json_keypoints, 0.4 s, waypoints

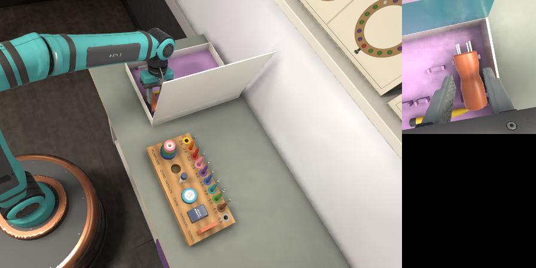R 629 -41 843, -18 -23 -96, -96 24 12, 37. Camera 230 -516 1743, 43 25 -87, 74 -64 18
{"arm": {"points": [650.0, -13.9, 958.3, 656.2, -47.7, 839.8, 601.2, -34.2, 846.9]}}

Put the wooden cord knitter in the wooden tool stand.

{"arm": {"points": [647.2, -14.0, 928.5, 653.6, -47.8, 810.0, 598.5, -34.4, 817.0]}}
